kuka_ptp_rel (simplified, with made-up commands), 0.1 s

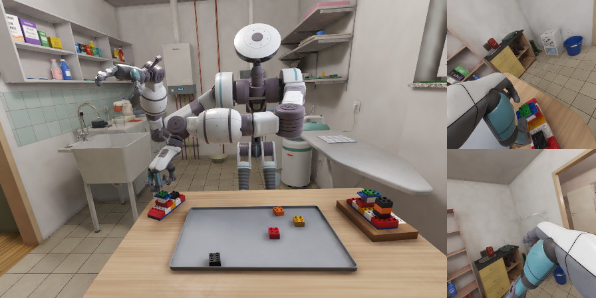R joints 22 59 46 136 -138 78 -99, 567 -548 495, 82 20 -54, 45 -80 39, 119, tips 21 -14 152, 30 130 154, 6 130 155. L joints 102 -8 -91 82 42 -79 74, 658 -391 97, 0 2 -100, -94 34 0, 25, tips 24 -27 133, 25 -90 135, 9 -55 93. Torso joints 468. Camera 1380 -53 482, -95 -12 -29, -11 99 -5

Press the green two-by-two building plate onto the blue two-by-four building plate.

L: PTP_REL {A1 -0.38, A2 0.19, A3 0.22, A4 0.24, A5 0.87, A6 -0.31, A7 -0.37}
L: GRIP(25.2)
